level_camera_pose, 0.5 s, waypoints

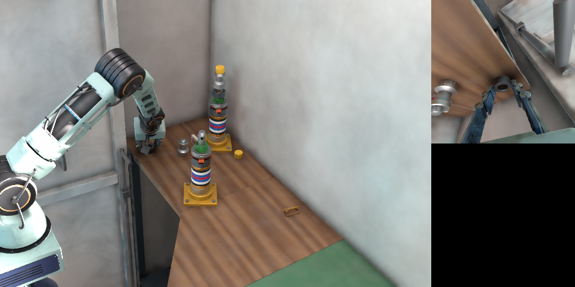R -195 1062 1497, -12 82 56, -98 0 -20, 43. Base. Camera 1092, 2 57 82, 100 -4 0
R451766624488582556402500480043 B500500500

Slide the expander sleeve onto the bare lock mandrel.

R472727599489582556402500480031
